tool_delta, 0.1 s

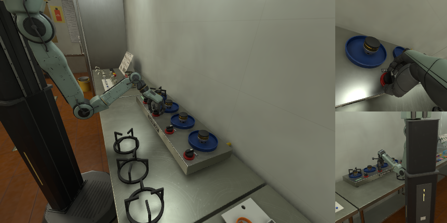R -57 499 901, 2 100 3, 98 -2 -18, 44, tips 19 24 148, 31 87 150, 8 87 150, -13 48 77. Base. Camera 603, 2 48 88, 100 -4 0

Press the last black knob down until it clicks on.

R501500483500500500499t500500500i500500500m500500500r500500501 B500500500
